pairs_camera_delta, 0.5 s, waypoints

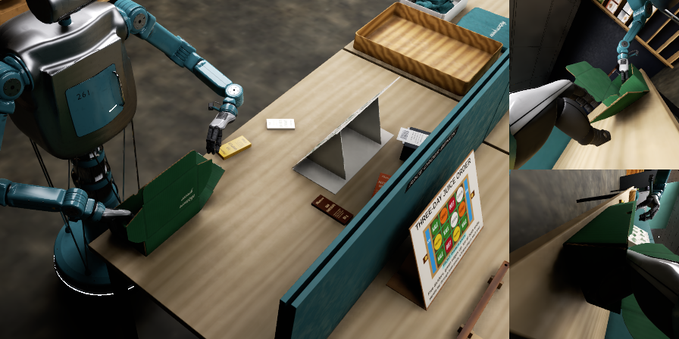R -391 225 1828, 43 88 18, 69 -45 56, 4, tips 15 37 123, 24 55 124, 4 56 124. L -143 -70 2024, -14 98 13, 25 -9 96, 52, tips 15 -13 125, 21 -80 125, 4 -80 125. Base. Camera 2300, 4 -70 -71

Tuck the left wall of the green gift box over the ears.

R: position x=-1 y=+4 z=+1 rotation rx=-0.3 ry=-0.1 rz=-0.1 grip=-4 thumb thumb_x=+5 thumb_y=+29 thumb_z=-14 index index_x=-4 index_y=-18 index_z=-9 middle middle_x=+0 middle_y=-7 middle_z=-4 | L: position x=-18 y=+50 z=+14 rotation rx=-1.0 ry=-0.8 rz=+0.8 grip=-1 thumb thumb_x=+0 thumb_y=+0 thumb_z=+0 index index_x=+0 index_y=+0 index_z=+1
